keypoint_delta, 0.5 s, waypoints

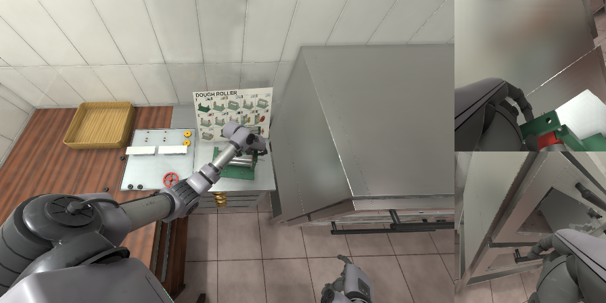R 369 721 -94, 0 100 0, 69 0 73, 62, tips 15 -6 124, 25 99 125, 5 44 74, -11 40 66, -27 37 59. L 141 784 386, 4 100 0, -100 4 -8, 8, tips 15 -29 108, 22 -60 110, 5 -45 63, -12 -42 56, -28 -40 52. Base. Head 43 63. Camera 939, 0 89 45, 100 0 0

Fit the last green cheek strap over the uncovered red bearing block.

R500500499498500497504500504t500500500i500500500m500500500r500500500l500501500 L501520500506499496490501496t502489495i499512493m500501501r500500500l500500500 B500500500
